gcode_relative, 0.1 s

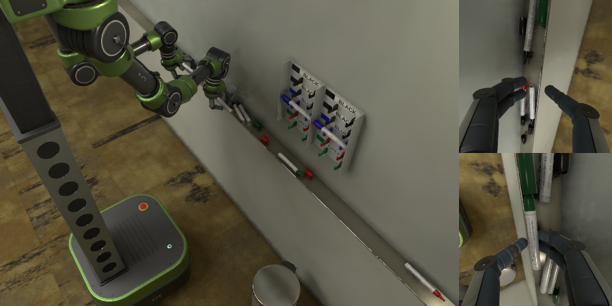R 572 4 14, 40 0 -92, 92 0 40, 15, tips 0 -21 146, 12 11 148, -12 11 148. L 532 216 65, 62 0 -79, -79 1 -62, 29, tips 0 24 145, 12 -22 146, -12 -23 147. Base. Camera -121 -1077 1153, 36 55 -75, 82 -57 -2

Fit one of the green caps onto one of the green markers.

T1 G91 G1 X-0.3 Y-3.1 Z1.3 A0.0 B0.0 C0.0 S0.3
T1 M100 (thumb) 0.0 1.9 -0.7
T1 M100 (index) 0.0 -1.6 -0.7
T1 M100 (middle) 0.0 -1.6 -0.7
